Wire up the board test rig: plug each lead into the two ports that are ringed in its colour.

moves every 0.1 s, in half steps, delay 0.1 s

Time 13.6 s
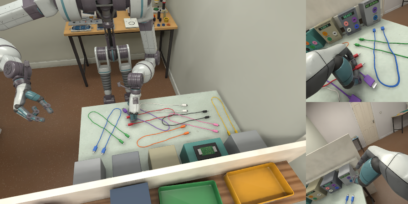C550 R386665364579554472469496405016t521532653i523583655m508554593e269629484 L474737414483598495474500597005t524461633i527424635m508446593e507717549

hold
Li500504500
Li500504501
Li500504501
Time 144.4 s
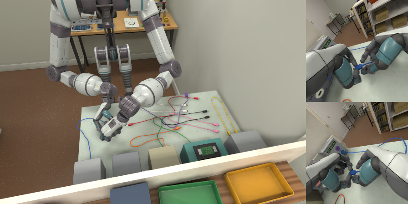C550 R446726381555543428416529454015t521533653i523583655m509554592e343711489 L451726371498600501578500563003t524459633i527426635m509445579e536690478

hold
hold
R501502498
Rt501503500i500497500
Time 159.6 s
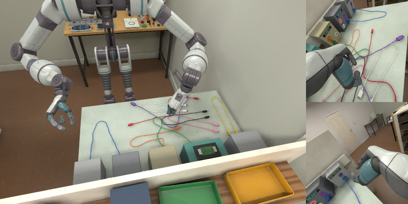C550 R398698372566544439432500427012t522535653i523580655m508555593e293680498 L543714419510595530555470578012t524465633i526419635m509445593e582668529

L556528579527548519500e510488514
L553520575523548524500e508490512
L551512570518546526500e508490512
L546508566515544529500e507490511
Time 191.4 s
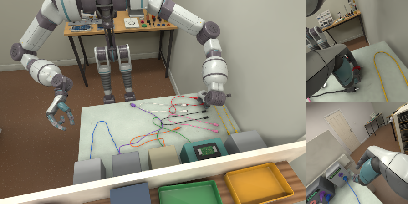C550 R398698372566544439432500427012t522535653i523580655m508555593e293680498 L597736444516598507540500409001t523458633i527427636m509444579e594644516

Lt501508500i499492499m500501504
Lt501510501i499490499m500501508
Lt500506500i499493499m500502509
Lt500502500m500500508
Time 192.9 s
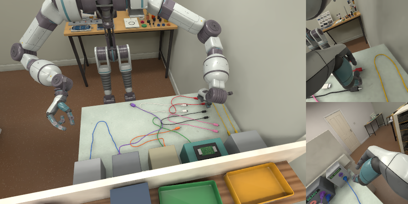C550 R398698372566544439432500427012t522535653i523580655m508555593e293680498 L597729443516598506539500408011t524464633i526419634m509446592e595640516

L480486405502520501500t500499500i500501500m500500501e483472404
L482506406500520500500t500498500i500502500m500499500e474484403
L485520420500516500500t500500501i500499501m500500501e469500418
L489530443500512500500
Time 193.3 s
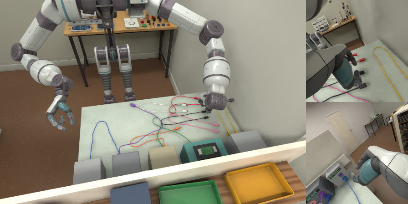C550 R398698372566544439432500427012t522535653i523580655m508555593e293681498 L593724425517598505527500404009t524463633i526421634m509446592e592634498

L493530461498506499500m500500501
L497522480
hold
L499502497
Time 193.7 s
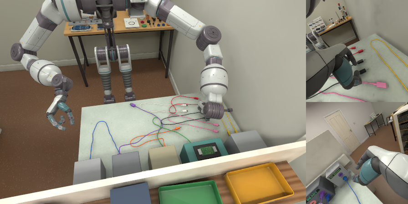C550 R398698372566544439432500427012t522535653i523580655m508555593e293681498 L592730416517598504521501402010t524463634i526420635m509446593e587638489

L500500500
hold
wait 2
L491508496
L482518496500498500500
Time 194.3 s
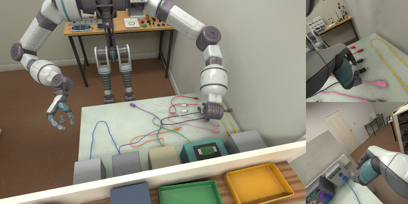C550 R398698372566544439432500427012t522535653i523580655m508555593e293680498 L592730416517598504521500402010t524463634i526420635m509446593e587638489

L481526495
L489526496500496500500
L494524498
L500522500
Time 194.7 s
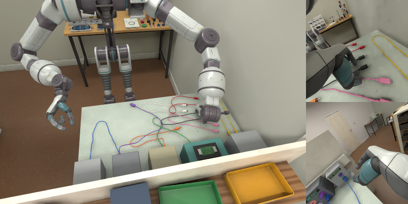C550 R398698372566544439432500427012t522535653i523580655m508555593e293680498 L588735415517598504523500403010t524463634i526420635m509446593e585640487

L506514502
L515504501
L525504503
L529504502
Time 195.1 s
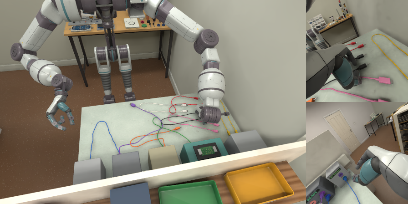C550 R398698372566544439432500427012t522535653i523580655m508555593e293680498 L590737415517598504523500403009t524463633i526420635m509446593e584641486

L529504502t501502501
L525504501
L519504501
L508506501
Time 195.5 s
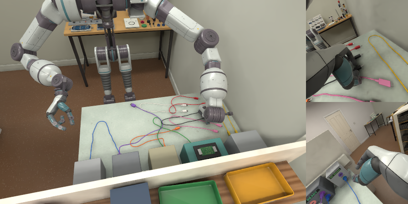C550 R398698372566544439432500427012t522535653i523580655m508555593e293680498 L595737415517599504523500403009t523463632i526420635m509446593e584641487

hold
Lt501500501i500501500
Lt500497501i500504500
hold
Lt500497501i500504501
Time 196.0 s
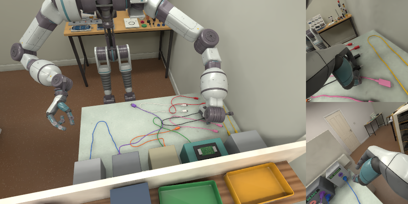C550 R398698372566544439432500427012t522535653i523580655m508555593e293680498 L595737415517598504523500403008t524462633i526422635m509446593e584641487

Lt501497501i501504501
Li501505500
Li501505500
L502508501t500497500i500505500
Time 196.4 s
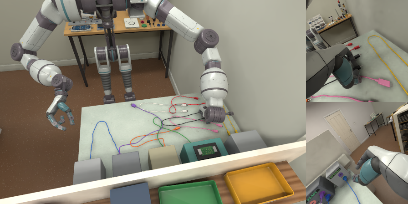C550 R398698372566544439432500427012t522535653i523580655m508555593e293680498 L595737415517598504523500403002t524460633i527427635m509446593e584641487

Li500502500
Lt500499500i500502499m500500499
Lt501496499i501505498m500500496
Lt501494498i501507497
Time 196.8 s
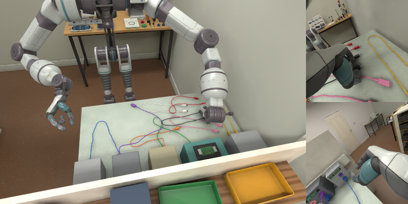C550 R398698372566544439432500427012t522535653i523580655m508555593e293680498 L595737415517598504524500403001t524459632i527429635m509446593e584641486

Lm500500496
Lt501493498m500500496
Lm500500496
Li501506497m500500496
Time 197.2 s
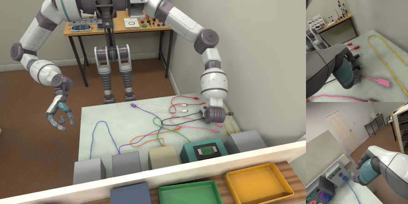C550 R398698372566544439432500427012t522535653i523580655m508555593e293680498 L595737415517598504524500403000t524458632i527431635m509445587e584641486

hold
Lm500500496
hold
Lm500500496
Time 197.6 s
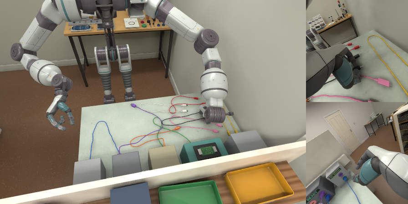C550 R398698372566544439432500427012t522535653i523580655m508555593e293680498 L595737415517598504524500403000t524458632i527431635m509445583e584641486

hold
L501504503m500499497
hold
hold
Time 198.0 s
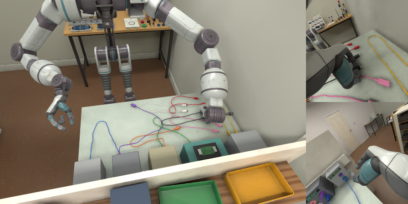C550 R398698372566544439432500427012t522535653i523580655m508555593e293680498 L595737415517598504523500403000t524458632i527431635m509445579e584641487

hold
L499488502
L497470501
L487450501500494500500t501494499i501506498
L474442505500486500500t501497499i501504498e515472512
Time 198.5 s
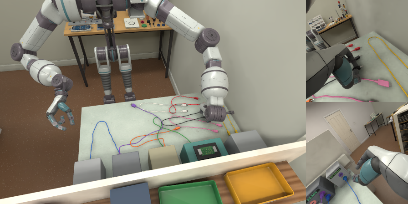C550 R398698372566544439432500427012t522535653i523580655m508555593e293681498 L595733415517598504524500403000t524458632i527431635m509444578e585640488

L460440509500474500500m500500501e518462509
L452440510502466501500t501496499e517462511
L447444510502460501500i501505498e516474515
L445446509502458501500t501494498
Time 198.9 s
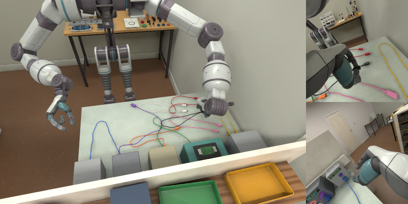C550 R398698372566544439432500427012t522535653i523580655m508555593e293680498 L587721417517598507541499409000t524458633i528431635m509444579e589633490

L445444511501458503500i501506497
L445446511501458503500t501493497i501507496m500500499
L443448511501458503500
L441452510501458503500
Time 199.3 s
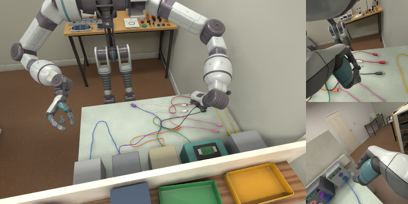C550 R398698372566544439432500427012t522535653i523580655m508555593e293680498 L576710419514598511565499424000t524458633i527431636m509444579e592630495

L437456508501458503500
L433460507501458503500
L428466503499458502500e510488525
L427474502500458500500e511488523
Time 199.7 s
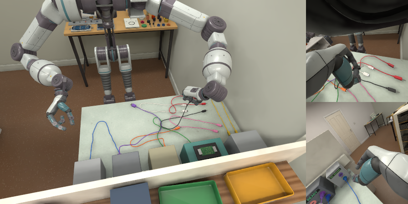C550 R398698372566544439432500427012t522535653i523580655m508555593e293680498 L562701421510598515584500446000t524458633i527431636m509444578e594629501

L424482497499458502500
L422492497501458503500
L424494493499458502500
L421500494499458502500
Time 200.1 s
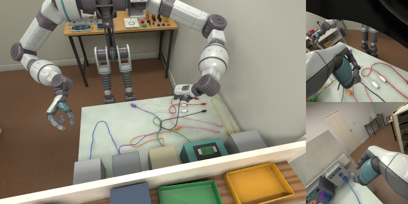C550 R398698372566544439432500427012t522535653i523580655m508555593e293681498 L547698421506598517596499471000t524458633i527431636m509444578e596627505

L421506494499458502500
L421504494499458502500
L421502494499458502500
L421504494499458502500
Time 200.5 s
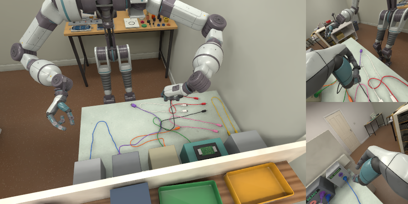C550 R398698372566544439432500427012t522535653i523580655m508555593e293680498 L531698420501598518600499500000t524458633i527431636m509444578e597629508

L422504492499458502500
L426504494499460502500
L450502496497474501500
hold
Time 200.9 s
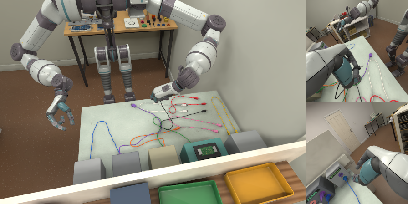C550 R398698372566544439432500427012t522535653i523580655m508555593e293680498 L516699418496598518596499527000t524458633i527431636m509444578e597630510

hold
Lt501496499i501505498
Lt501498499i500503498m500500501
Lm500500502
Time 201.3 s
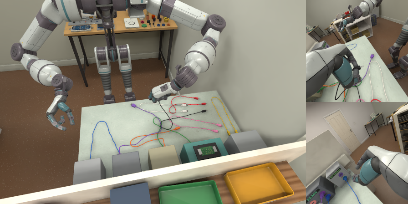C550 R398698372566544439432500427012t522535653i523580655m508555593e293680498 L515699418495599517596500528000t524458633i527431636m509444578e597630511

L494502498499496502500t501497499
L469502497500484500500m500500502
L442504495500470500500
L423504495500462500500
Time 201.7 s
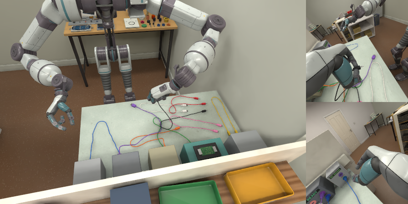C550 R398698372566544439432500427012t522535653i523580655m508555593e293680498 L511699418494598516594500535001t524458633i527430635m509444581e597631511

L420508496500458500500t501496498i501504498e496504492
L422512497500458500500t501495498i501505498m500500499
L425514495498458499500t501494498m500500498
L424522497498458499500t501494498i501506497
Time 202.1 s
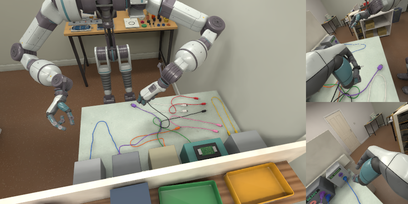C550 R398698372566544439432500427012t522535653i523580655m508555593e293680498 L496701417490598515580499560000t524458633i527430635m509444581e596632509

L423526499498458499500t501493498i501507497
L427532501498458499500
L430536499498460499500
L432542500498460499500
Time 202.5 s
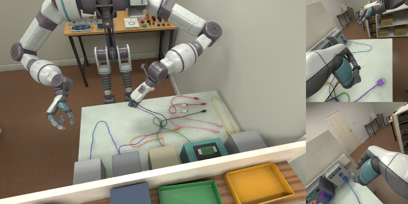C550 R398698372566544439432500427012t522535653i523580655m508555593e293680498 L481706416486598511560499580000t524458633i527431636m509444579e593639505

L434544501498458499500
L434546501498458499500
L434546501498458499500
L434546501498458499500
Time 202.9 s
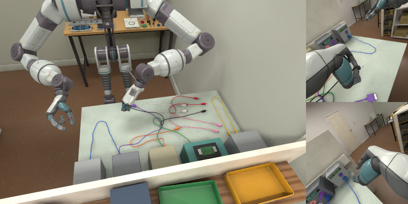C550 R398698372566544439432500427012t522535653i523580655m508555593e293680498 L468715416483598507535499594000t524458633i527431636m509444579e585654501

L435548501499458497500e430590482
L436550500499460497500e423588482
L438552500497462497500e421586488
L448558502499470497500e429576495
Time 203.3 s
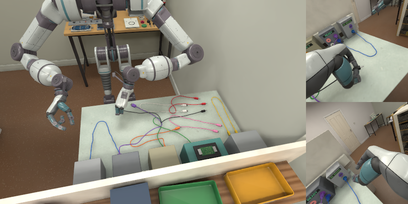C550 R398698372566544439432500427012t522535653i523580655m508555593e293680498 L455724416482598502508499600000t524458633i527431636m509444579e571671498

L461556502499482497500e447556499
L478550500498492499500e469532503
L491538501t501495498i501505497
L500520500t500498499i500502499
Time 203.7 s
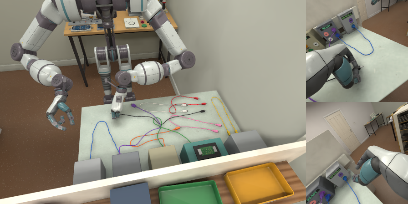C550 R398698372566544439432500427012t522535653i523580655m508555593e293680498 L448735416482598499496500600000t524458633i527431636m509444579e561683497

Lt500501500i500499500
hold
L500502500t500501500i500499500
Lt500501500i500499500
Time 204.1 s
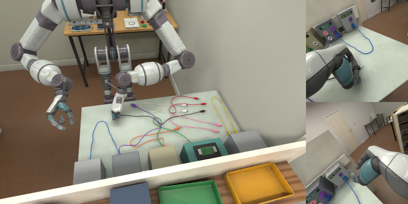C550 R398698372566544439432500427012t522535653i523580655m508555593e293680498 L448736416482598499496500600001t523459633i527429636m509444579e560684498

Lt500503500i499497500
Lt501508501i499490500m500501504
Lt501512501i498485499m500501508
Lt501512502i498485499m500502509
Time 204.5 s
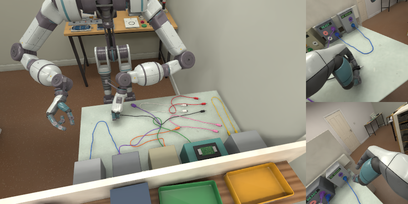C550 R398698372566544439432500427012t522535653i523580655m508555593e293680498 L448736416482598499496500600008t524463633i526424635m509445581e560684498

Lt501509500i499489499m500500508
Li500499500m500500506
Li500504501
Lt500502500i500500501m500500503
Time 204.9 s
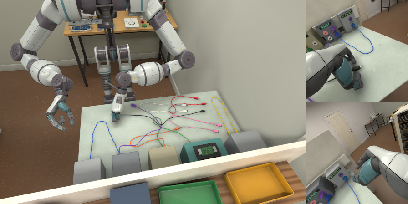C550 R398698372566544439432500427012t522535653i523580655m508555593e293680498 L448737416482598499496500600023t525473633i525413634m509446591e560684498

Lt499496500i500502500
Li500502500
hold
Lt500496500
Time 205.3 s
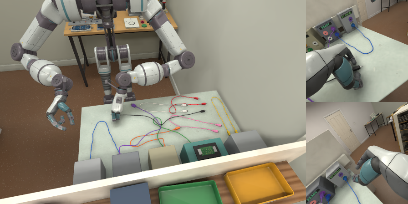C550 R398698372566544439432500427012t522535653i523580655m508555593e293680498 L448737416482598499496500600019t524471633i525416635m509446593e560684498

Lt500496500
Lt500499500i500502500m500500499
Lt500498499i500504499m500500496
hold
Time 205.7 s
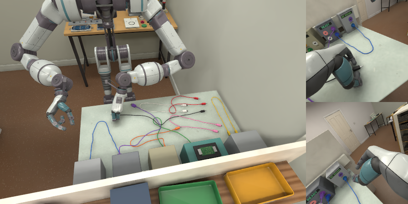C550 R398698372566544439432500427012t522535653i523580655m508555593e293680498 L448737416482598499496500600015t524467633i526417635m509446593e560684498

Lm500500496
Lt500500501i500498501m500500503
hold
hold
R484500496 L502480501t500502501i499496501
